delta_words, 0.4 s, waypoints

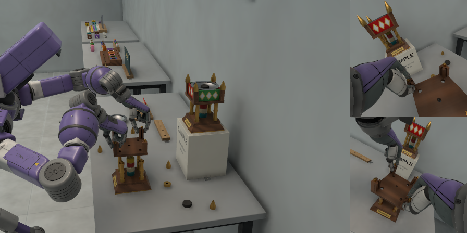R -198 631 1185, -4 98 17, 97 0 24, 5, tips 16 32 124, 16 58 125, 6 45 63, -10 43 56. L -120 630 1315, 4 98 -17, -97 0 -24, 4, tips 18 -34 124, 20 -60 125, 7 -46 63, -10 -43 55. Base. Camera 833, 1 40 92, 100 -2 0

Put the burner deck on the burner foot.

R right 4 down 6 near 1 tipnear 1 ccw 1 tipright 1 close 5t501520492i504480492m500500500r500500500 L down 8 away 2 tipnear 1 ccw 1 tipright 1 close 4t503481493i500521491m500500500r500500500 B500500500
